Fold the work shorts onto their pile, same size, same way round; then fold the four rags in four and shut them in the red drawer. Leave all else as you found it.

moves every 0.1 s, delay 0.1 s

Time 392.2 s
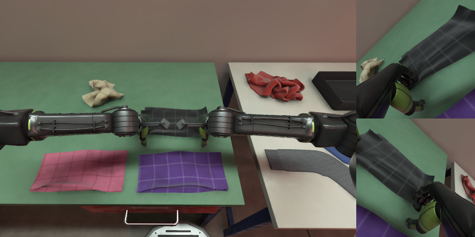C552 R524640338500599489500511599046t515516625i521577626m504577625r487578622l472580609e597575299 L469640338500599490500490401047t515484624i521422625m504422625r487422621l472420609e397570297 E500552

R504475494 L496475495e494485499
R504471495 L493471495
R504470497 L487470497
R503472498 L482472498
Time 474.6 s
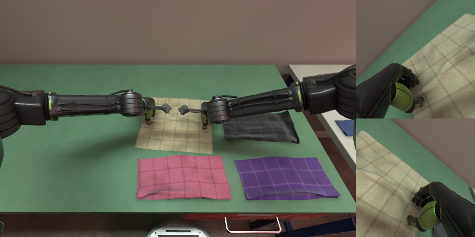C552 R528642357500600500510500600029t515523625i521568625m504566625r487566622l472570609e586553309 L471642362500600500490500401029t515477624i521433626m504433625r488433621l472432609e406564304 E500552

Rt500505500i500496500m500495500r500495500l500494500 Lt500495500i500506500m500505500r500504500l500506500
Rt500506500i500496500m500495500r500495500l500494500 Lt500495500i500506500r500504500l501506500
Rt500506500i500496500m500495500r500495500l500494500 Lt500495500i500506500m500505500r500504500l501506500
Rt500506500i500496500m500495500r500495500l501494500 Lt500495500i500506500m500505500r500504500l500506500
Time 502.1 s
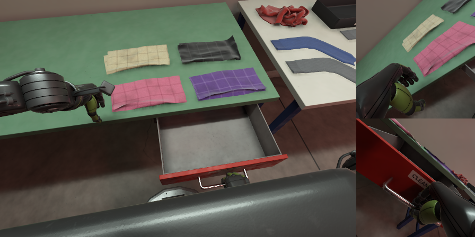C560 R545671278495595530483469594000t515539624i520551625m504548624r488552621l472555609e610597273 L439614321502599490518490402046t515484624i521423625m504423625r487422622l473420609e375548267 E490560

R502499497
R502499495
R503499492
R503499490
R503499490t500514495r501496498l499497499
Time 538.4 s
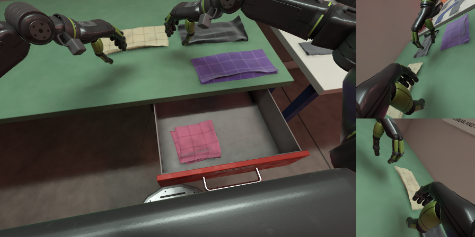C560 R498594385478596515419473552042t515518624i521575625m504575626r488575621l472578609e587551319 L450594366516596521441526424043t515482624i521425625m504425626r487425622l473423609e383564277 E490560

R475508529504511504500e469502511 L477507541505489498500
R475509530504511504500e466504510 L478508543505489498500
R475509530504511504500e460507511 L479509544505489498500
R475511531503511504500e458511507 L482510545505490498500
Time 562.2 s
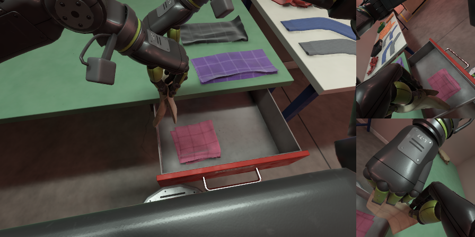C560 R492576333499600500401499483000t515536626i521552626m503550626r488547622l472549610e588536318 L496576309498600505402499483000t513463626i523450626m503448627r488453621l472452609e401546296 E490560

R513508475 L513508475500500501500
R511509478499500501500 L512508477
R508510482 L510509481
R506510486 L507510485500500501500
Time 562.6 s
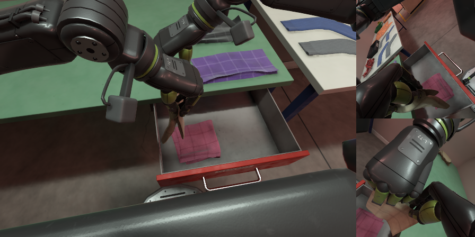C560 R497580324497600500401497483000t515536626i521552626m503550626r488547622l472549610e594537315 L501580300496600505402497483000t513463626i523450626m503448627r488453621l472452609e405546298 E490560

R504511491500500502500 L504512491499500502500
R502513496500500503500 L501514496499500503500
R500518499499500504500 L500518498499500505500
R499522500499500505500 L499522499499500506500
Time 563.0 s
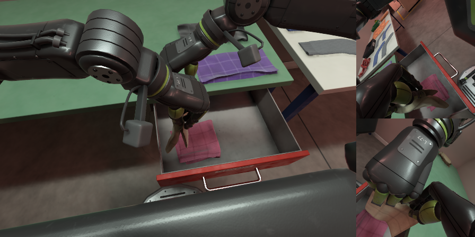C560 R499585320494600500402494483000t515536626i521552626m503550626r488547622l472549610e598541313 L503585296494600504402494483000t513463626i523450626m503448627r488453621l472452609e408547300 E490560

R499525499499500506500 L498525499499500506500
R498526499499500506500e506516496 L498526498499500506500e507506503
R497526499499500507500e504517496 L498526498499500506500
R497524500499500508500e505519495 L497524498499500507500
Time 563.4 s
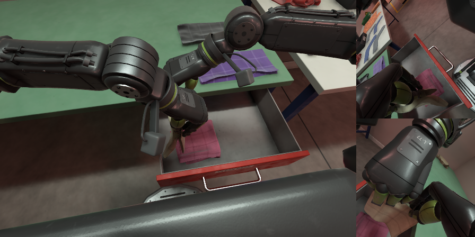C560 R498596320486599497402486484000t515536626i521552626m503550626r488547622l472549610e601548311 L502596296484599502403485483000t513463626i523450626m503448627r488453621l472452609e411550302 E490560

R497524500499500508500 L496524498499500508500
R496523499499500508500 L495523498499500508500
R496518499500500507500 L496518498499500507500
R497512499500500505500 L496512498499500505500
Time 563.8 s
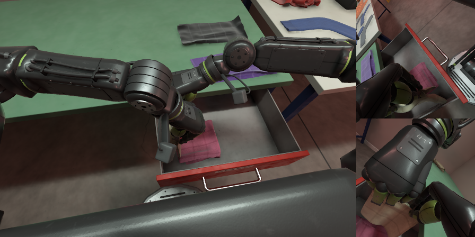C560 R496608319473596495405472484000t515536625i521552626m503550626r488547622l472549610e603559308 L500608295472596500405472484000t513463626i523450626m503448627r488453621l472452609e416554303 E490560

R498505499 L497505498
R498501500500500501500
hold
hold
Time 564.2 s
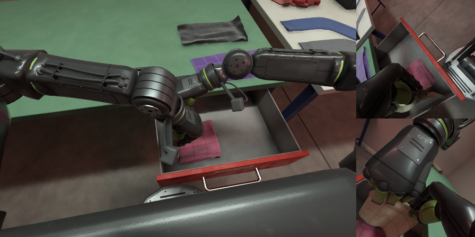C560 R496611319469595495406469484000t515536625i521552626m503550626r488547622l472549610e603561308 L500611295469595499406469484000t513463626i523450626m503448627r488453621l472452609e417554304 E490560

hold
hold
L500499498
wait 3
R496498499 L496499498
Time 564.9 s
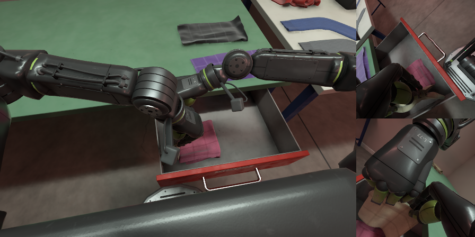C560 R496611319469595495406469484000t515536625i521552626m503550626r488547622l472549610e603561308 L500611295469595499406469484000t513463626i523450626m503448627r488453621l472452609e417554304 E490560

R492498498 L492499497500500501500
R488499497500500501500 L488499497
R486499497 L486499496
R486499497 L486500496500500501500
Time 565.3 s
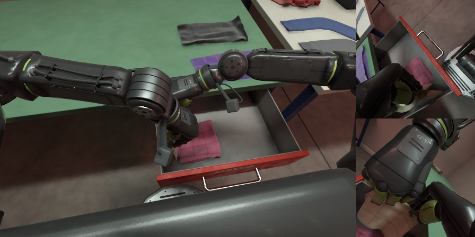C560 R492611319468595495407468484000t515536625i521552626m503550626r488547622l472549610e601562310 L496611295468595499407468484000t513463626i523450626m503448627r488453621l472452609e414554303 E490560

R487500497500500501500 L488501497
R489504498 L490503497500500501500
R491506498500500501500 L491506497500500501500
R495508498500500502500e496503502 L495508498499500501500
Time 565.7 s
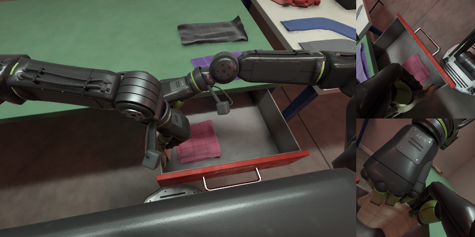C560 R487612318468594494407467484000t515536625i521552626m503550626r488547622l472549610e597563312 L491612294467594500407467484000t513463626i523450626m503448627r488453621l472452609e410555301 E490560

R500508499e500504499 L500509498499500501500
R507506501 L506507500500500501500
R512504502 L512503501
R514502502 L514501501
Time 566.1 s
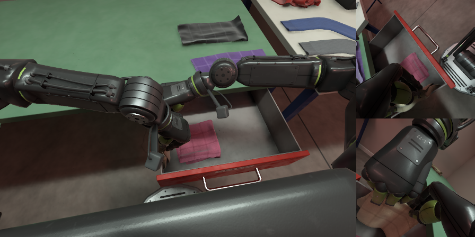C560 R488615318466594494407466484000t515536625i521552626m503550626r488547622l472549610e597564312 L492616294465594499407466484000t513463626i523450626m503448627r488453621l472452609e411557301 E490560

R514500502 L514500501500500501500
R513499502500500501500 L513499501
R513499502 L513499501
R513499502 L513499501500500500500
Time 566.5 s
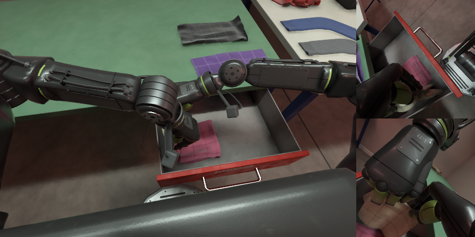C560 R495616319465593494408464484000t515536625i521552626m503550626r488547622l472549610e603566307 L499616295464593499408464484000t513463626i523450626m503448627r488453621l472452609e419557304 E490560

R513500502 L513500501
R512501502 L513501501
R512503502 L513502501
R512504502 L512503501
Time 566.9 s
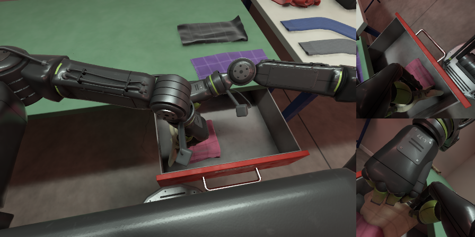C560 R500617320465593494408464484000t515536625i521552626m503550626r488547622l472549610e606566304 L504617296464593499408464484000t513463626i523450626m503448627r488453621l472452609e423558305 E490560

R511503502 L511504501
R509503501 L509503500
R506502500 L507502499
R503501500 L503501499
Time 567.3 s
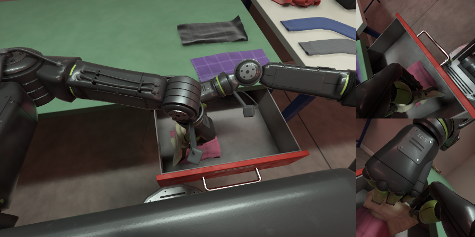C560 R504619321465593494408464484000t515536625i521552626m503550626r488547622l472549610e609567300 L509619297464593499408464484000t513463626i523450626m503448627r488453621l472452609e428559307 E490560

hold
hold
hold
hold
R498494500 L499495499
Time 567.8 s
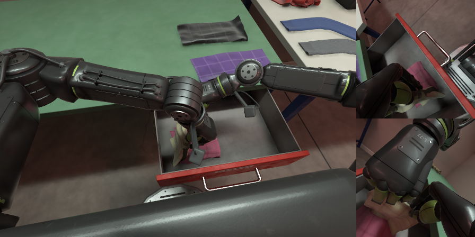C560 R505619321465593494408464484000t515536625i521552626m503550626r488547622l472549610e609567300 L509619297464593499408464484000t513463626i523450626m503448627r488453621l472452609e429560307 E490560

R496490500 L497490499
R493485499e498492505 L494485499
R492481499e496489507 L492482498
R491479499500500499500 L491480498
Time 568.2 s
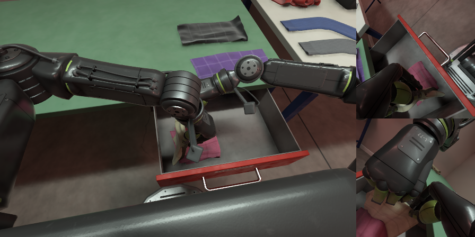C560 R503614321465593494408464484000t515536625i521552626m503550626r488547622l472549610e609566301 L507614297464593499408464484000t513463626i523450626m503448627r488453621l472452609e427558306 E490560

R491480499 L492480499500500499500
R491480499 L492481498e490485499
R491480499501500499500 L491481498500500499500e492487498
R490479498 L491480497500500499500
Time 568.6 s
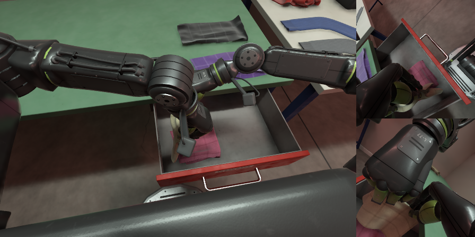C560 R499605321466594494407466484000t515536625i521552626m503550626r488547622l472549610e607560305 L503605297465594499407466484000t513463626i523450626m503448627r488453621l472452609e422551306 E490560

R490479497501500498500 L491480497500500498500
R490479497 L491480497500500498500
R490478497500500498500 L491479497500499498500
R490479497500500498500 L491480497501499498500
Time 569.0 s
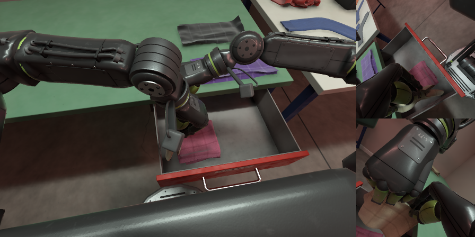C560 R496598321468595495407468484000t515536625i521552626m503550626r488547622l472549610e605557307 L500598296468595499407468484000t513463626i523450626m503448627r488453621l472452609e419549305 E490560

R490480497501500498500 L490481497501500498500
R489482497501500498500 L489483497500500498500
R488484497500500498500 L488485497500500498500
R486486497500500498500 L486486497500500498500
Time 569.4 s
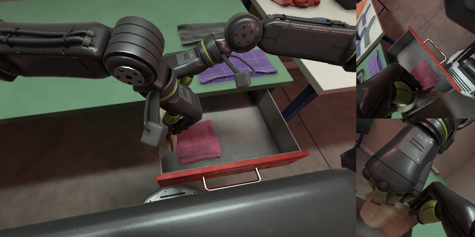C560 R492591320471596495406471484000t515536625i521552626m503550626r488547622l472549610e601553311 L496591296471596500406471484000t513463626i523450626m503448627r488453621l472452609e413545302 E490560

R484488497501500498500e486487511 L485488497
R482490497501500498500e483487511 L483490497500500499500
R480490498e480491512 L481491497500500498500
R479492498500500499500e481491511 L479492498500500498500
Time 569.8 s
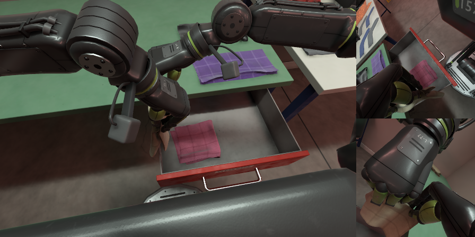C560 R485586319474597496405474484000t515536625i521552626m503550626r488547622l472549610e595547315 L490586295473596500405474484000t513463626i523450626m503448627r488453621l472452609e406543299 E490560

R479494498500500499500e479493511 L479494498
R479498497e479496510 L478498497500500499500
R477499497 L477500497
R476502497 L476502497
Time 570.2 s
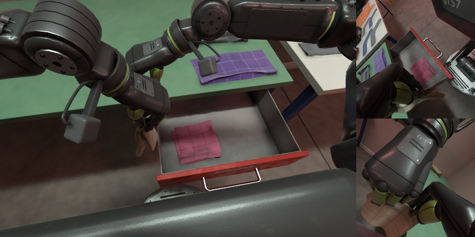C560 R476585319476597496404476484000t515536625i521552626m503550626r488547622l472549610e586544320 L480585294476597501404476483000t513463626i523450626m503448627r488453621l472452609e396544292 E490560

R477501497 L477501498
R483503497500500500500 L482503498500500501500
R489505498 L489505498
R496510499500500501500 L496510499500500502500
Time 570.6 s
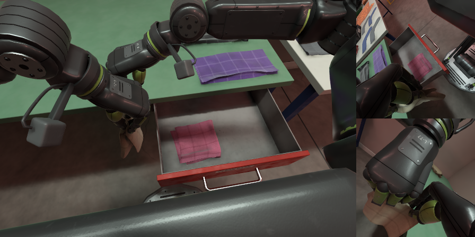C560 R467586318476597496404476484000t515536625i521552626m503550626r488547622l472549610e576544324 L471586294475597501404476484000t513463626i523450626m503448627r488453621l472452609e387547284 E490560

R501515499500500502500 L501516500
R503519500500500503500 L503520500500500502500e503507502
R504521500 L503521499500500502500
R506518500500500502500 L505518499500500502500
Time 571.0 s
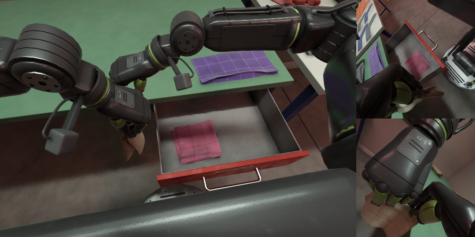C560 R467595318473596496405473484000t515536625i521552626m503550626r488547622l472549610e577550324 L471595294472596500405473484000t513463626i523450626m503448627r488453621l472452609e387551284 E490560

R508514500 L509514500500500502500
R513511500500500502500e512506495 L514511500500500502500
R518509501e517505493 L518509500500500502500
R522508501500500501500 L521508500500500502500
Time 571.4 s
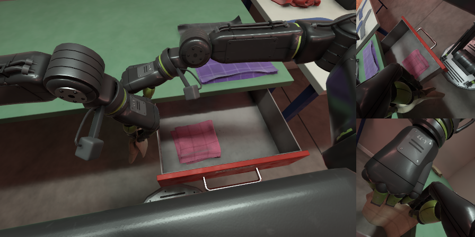C560 R473600318471596495406470484000t515536625i521552626m503550626r488547622l472549610e583553321 L477600294470595500406470484000t513463626i523450626m503448627r488453621l472452609e394553290 E490560

R522508501500500502500 L522508500
R520507501 L521507500500500501500
R519506500500500501500 L519506500500500501500
R519505501 L519505500500500501500
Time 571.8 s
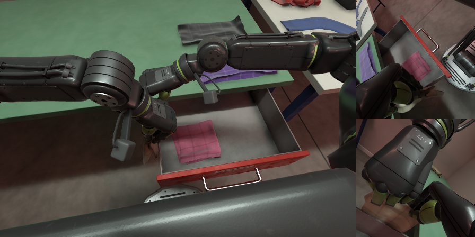C560 R480603319469595495407468484000t515536625i521552626m503550626r488547622l472549610e590557318 L485603295468595500407468484000t513463626i523450626m503448627r488453621l472452609e401555296 E490560

R520505501500500501500 L519505500500500501500
R520505501 L519505500500500501500
R519506501500500501500 L519505500500500501500
R517507502500500501500 L518506501500500501500
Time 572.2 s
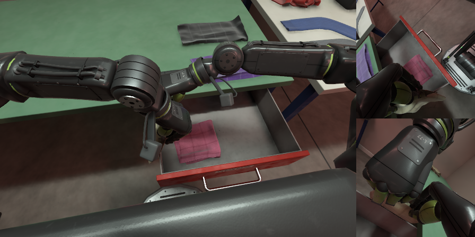C560 R490606319467594495407466484000t515536625i521552626m503550626r488547622l472549610e600561311 L494606295466594499407466484000t513463626i523450626m503448627r488453621l472452609e413556302 E490560

R516508503 L516508501500500501500
R515509503500500501500 L514510502500500501500
R513510502 L513510501
R508507501 L508506499
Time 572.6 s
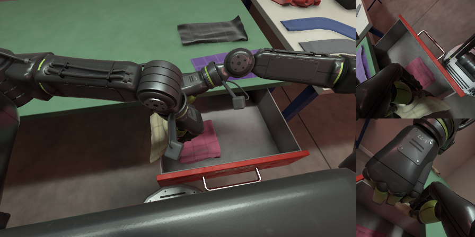C560 R497610321465594494408465484000t515536625i521552626m503550626r488547622l472549610e605564306 L501610297464593499408464484000t513463626i523450626m503448627r488453621l472452609e420558304 E490560

L502501499
hold
hold
hold
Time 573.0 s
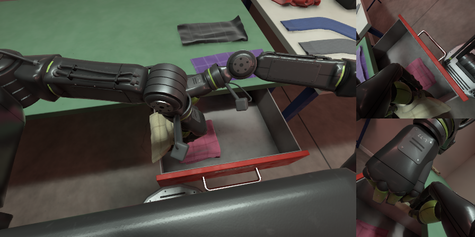C560 R497611321465594494408465484000t515536625i521552626m503550626r488547622l472549610e605564305 L501611297464593499408465484000t513463626i523450626m503448627r488453621l472452609e421559305 E490560

R505505500 L506506500
R511512501e506503493 L511512501500500501500
R511512502e506504493 L510512500
R507508501500501501500e504503495 L507508500
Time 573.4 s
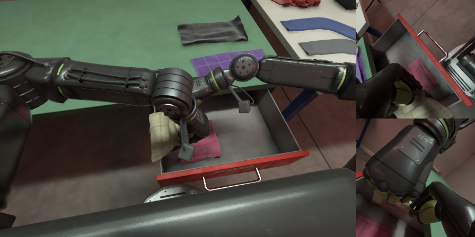C560 R500615321465594494408465484000t515536625i521552626m503550626r488547622l472549610e606565304 L504615297463593499408464484000t513463626i523450626m503448627r488453621l472452609e424561305 E490560

R502504500 L502504499
R500500500500500500500
hold
R499499499
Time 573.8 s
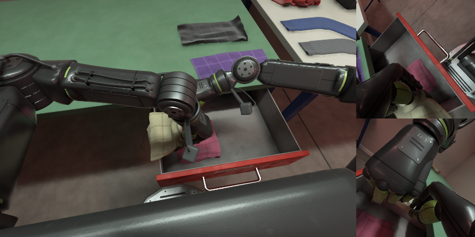C560 R502616321464593494408464484000t515536625i521552626m503550626r488547622l472549610e608566303 L506616297463593499408464484000t513463626i523450626m503448627r488453621l472452609e426562305 E490560

hold
hold
hold
hold
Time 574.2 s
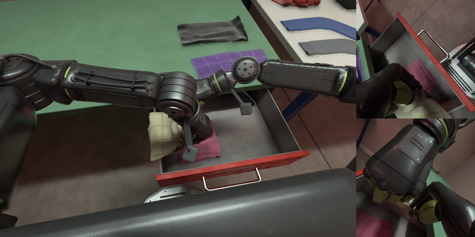C560 R502616321464593494408464484000t515536625i521552626m503550626r488547622l472549610e607566303 L506616297463593499408464484000t513463626i523450626m503448627r488453621l472452609e426562305 E490560

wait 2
L500500499
R501502500 L501502499
R503505500 L503505499
R505509501 L505509500500500501500
R506512501500500501500 L507512500
